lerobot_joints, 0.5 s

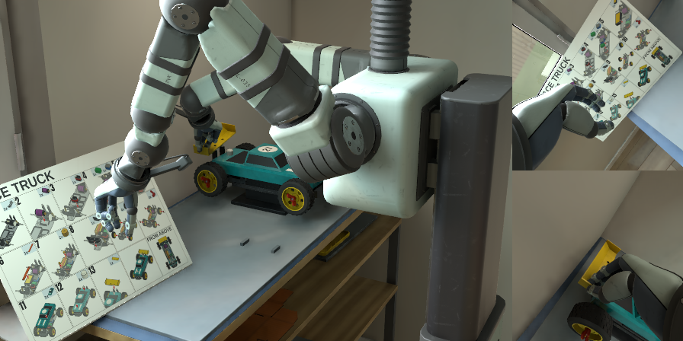R joints 101 -4 4 46 54 -27 66, 667 -334 152, 33 -9 -94, -6 -100 8, 0, tips 11 32 104, 18 41 105, 4 42 104, -8 36 47. L joints 157 28 -4 133 5 14 -34, 445 260 212, 0 0 -100, -98 18 0, 27, tips 13 -19 105, 20 -59 106, 5 -59 105, -8 -34 55. Torso joints 778. Base. Camera -378 1216 772, 47 -82 -35, -87 -49 -1
{"right_j1.pos": 101.3, "right_j2.pos": -4.1, "right_j3.pos": 3.8, "right_j4.pos": 46.4, "right_j5.pos": 54.1, "right_j6.pos": -26.7, "right_j7.pos": 65.9, "right_grip.pos": 0, "right_thumb_x.pos": 11.0, "right_thumb_y.pos": 31.8, "right_thumb_z.pos": 103.9, "right_index_x.pos": 17.6, "right_index_y.pos": 40.8, "right_index_z.pos": 104.5, "right_middle_x.pos": 4.3, "right_middle_y.pos": 41.6, "right_middle_z.pos": 104.3, "right_ring_x.pos": -8.4, "right_ring_y.pos": 36.4, "right_ring_z.pos": 46.6, "left_j1.pos": 156.5, "left_j2.pos": 28.1, "left_j3.pos": -3.8, "left_j4.pos": 132.9, "left_j5.pos": 4.6, "left_j6.pos": 13.8, "left_j7.pos": -33.6, "left_grip.pos": 34, "left_thumb_x.pos": 12.9, "left_thumb_y.pos": -19.2, "left_thumb_z.pos": 104.8, "left_index_x.pos": 20.5, "left_index_y.pos": -59.0, "left_index_z.pos": 105.6, "left_middle_x.pos": 5.3, "left_middle_y.pos": -59.4, "left_middle_z.pos": 105.4, "left_ring_x.pos": -8.4, "left_ring_y.pos": -33.7, "left_ring_z.pos": 55.1, "t1.pos": 778.2, "forward.pos": 0.0, "left.pos": 0.0, "turn_left.pos": 0.0}

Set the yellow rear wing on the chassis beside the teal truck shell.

{"right_j1.pos": 106.5, "right_j2.pos": 1.7, "right_j3.pos": 8.9, "right_j4.pos": 51.4, "right_j5.pos": 49.6, "right_j6.pos": -26.2, "right_j7.pos": 65.1, "right_grip.pos": 0, "right_thumb_x.pos": 14.9, "right_thumb_y.pos": 56.4, "right_thumb_z.pos": 92.0, "right_index_x.pos": 16.2, "right_index_y.pos": 28.8, "right_index_z.pos": 98.6, "right_middle_x.pos": 4.2, "right_middle_y.pos": 30.6, "right_middle_z.pos": 98.1, "right_ring_x.pos": -8.4, "right_ring_y.pos": 36.4, "right_ring_z.pos": 46.5, "left_j1.pos": 156.5, "left_j2.pos": 28.1, "left_j3.pos": -3.8, "left_j4.pos": 132.9, "left_j5.pos": 4.7, "left_j6.pos": 13.8, "left_j7.pos": -33.6, "left_grip.pos": 34, "left_thumb_x.pos": 13.0, "left_thumb_y.pos": -19.0, "left_thumb_z.pos": 104.8, "left_index_x.pos": 20.4, "left_index_y.pos": -58.8, "left_index_z.pos": 105.5, "left_middle_x.pos": 5.2, "left_middle_y.pos": -58.8, "left_middle_z.pos": 105.3, "left_ring_x.pos": -8.4, "left_ring_y.pos": -33.6, "left_ring_z.pos": 54.7, "t1.pos": 778.2, "forward.pos": 0.0, "left.pos": 0.0, "turn_left.pos": 0.0}
